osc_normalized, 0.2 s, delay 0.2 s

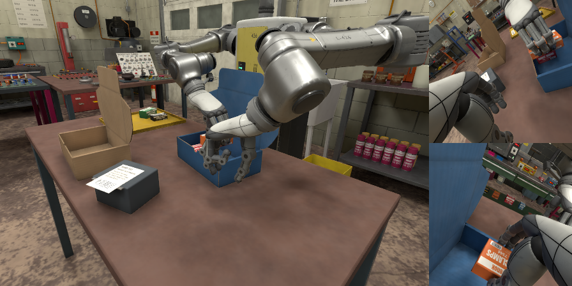R 451 334 119, -16 4 -99, -14 99 6, 50, tips 13 17 134, 25 83 135, 7 83 135, -11 83 131. L 546 549 132, 4 -8 -100, -50 86 -9, 40, tips 14 -23 134, 26 -78 135, 6 -79 135, -11 -43 71. Base. Camera 782 943 383, -43 -82 -38, -89 46 1

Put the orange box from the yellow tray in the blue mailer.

[-0.007, -0.002, -0.175, 0.000, 0.000, 0.000, 0.32, 0.000, 0.000, 0.000, 0.000, 0.000, 0.000, 0.000, 0.000, 0.000, 0.000, 0.000, 0.000, 0.002, -0.005, 0.001, 0.000, 0.000, 0.000, 0.24, 0.000, 0.000, 0.000, 0.000, 0.000, 0.000, 0.000, 0.000, 0.000, 0.000, 0.000, 0.000, 0.000, 0.000, 0.000]
